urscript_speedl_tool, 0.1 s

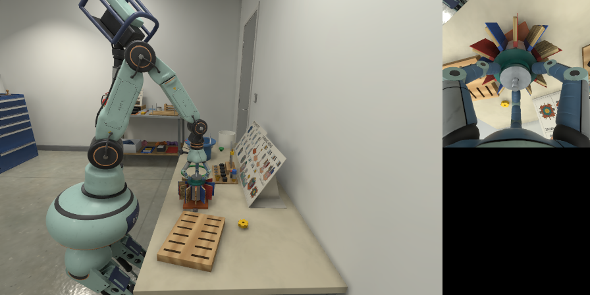R -95 475 920, 1 100 -1, 83 0 56, 58, tips 0 -37 137, 32 19 138, -32 18 138. Base. Camera 612, 2 33 95, 100 -5 0

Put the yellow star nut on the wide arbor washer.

speedl(in_tool([-0.006, 0.001, -0.064, 0.00, 0.00, 0.00]), a=5)
rq_move(151)
set_thumb([0.000, 0.000, 0.000])
set_index([0.000, 0.000, 0.000])
set_middle([0.000, 0.000, 0.000])
set_base([0.000, 0.000, 0.00])
